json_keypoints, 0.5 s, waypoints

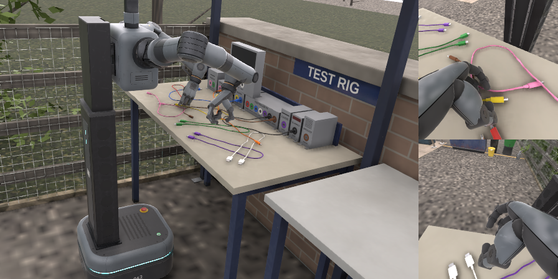R 280 -439 991, 4 -47 -88, -97 18 -14, 18, tips 17 22 108, 26 70 109, 6 44 75, -13 40 67. L 381 179 859, -28 37 -89, 45 86 22, 12, tips 17 -26 108, 26 -66 109, 6 -44 75, -13 -40 67. Base. Camera -473 -1673 1568, 45 79 -41, 88 -47 7
{"right": {"points": [275.2, -382.4, 1096.5, 298.3, -442.2, 993.3, 260.9, -435.1, 987.9], "thumb": [17.1, 21.9, 107.5], "index": [26.1, 70.2, 108.6], "middle": [5.6, 43.5, 75.3], "ring": [-13.1, 40.0, 66.7]}, "left": {"points": [413.7, 134.7, 965.0, 388.0, 193.4, 862.3, 373.3, 165.5, 855.1], "thumb": [17.3, -26.3, 107.6], "index": [25.7, -66.4, 109.0], "middle": [5.6, -43.8, 75.1], "ring": [-13.1, -40.3, 66.7]}, "base": [0.0, 0.0, 0.000]}

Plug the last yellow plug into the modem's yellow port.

{"right": {"points": [275.3, -382.4, 1096.5, 298.5, -442.3, 993.3, 261.0, -435.2, 987.9], "thumb": [17.1, 21.8, 108.3], "index": [26.4, 70.2, 108.6], "middle": [5.6, 43.5, 75.4], "ring": [-13.0, 40.0, 66.6]}, "left": {"points": [408.1, 140.7, 956.6, 382.4, 199.5, 853.9, 367.6, 171.5, 846.7], "thumb": [17.4, -26.1, 107.9], "index": [25.8, -66.3, 108.5], "middle": [5.6, -43.1, 75.0], "ring": [-13.1, -40.1, 67.2]}}
